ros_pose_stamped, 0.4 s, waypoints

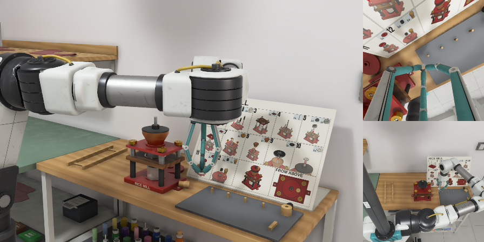R 426 -401 81, 0 0 -100, -90 -43 0, 11, tips 0 -12 199, 10 6 199, -10 5 198. Base. Camera -531 -906 471, 83 50 -22, 52 -85 2
pose: {position: {x: 0.4262, y: -0.4009, z: 0.0810}, orientation: {x: -0.845, y: 0.534, z: -0.001, w: 0.000}}
gripper: {position: 0.0106}
thumb: {thumb_x: 0.0000, thumb_y: -0.0121, thumb_z: 0.1985}
index: {index_x: 0.0104, index_y: 0.0061, index_z: 0.1985}
middle: {middle_x: -0.0096, middle_y: 0.0053, middle_z: 0.1984}
base: {forward: 0.0000, left: 0.0000, turn_left: 0.000}

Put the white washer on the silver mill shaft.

pose: {position: {x: 0.4235, y: -0.2948, z: 0.2032}, orientation: {x: -0.846, y: 0.534, z: 0.001, w: -0.001}}
gripper: {position: 0.0000}
thumb: {thumb_x: 0.0000, thumb_y: -0.0042, thumb_z: 0.1962}
index: {index_x: -0.0006, index_y: -0.0010, index_z: 0.1943}
middle: {middle_x: 0.0008, middle_y: -0.0008, middle_z: 0.1941}
base: {forward: 0.0000, left: 0.0001, turn_left: 0.000}
